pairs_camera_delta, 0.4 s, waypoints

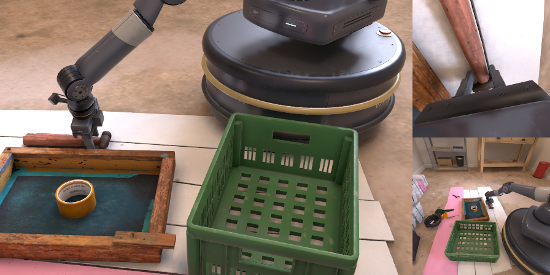R -323 6 1274, 0 62 78, 6 -78 62, 39. Camera 769, 0 -82 -58

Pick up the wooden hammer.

position x=+0 y=+1 z=+2 rotation rx=+0.4 ry=+0.0 rz=+0.0 grip=-39
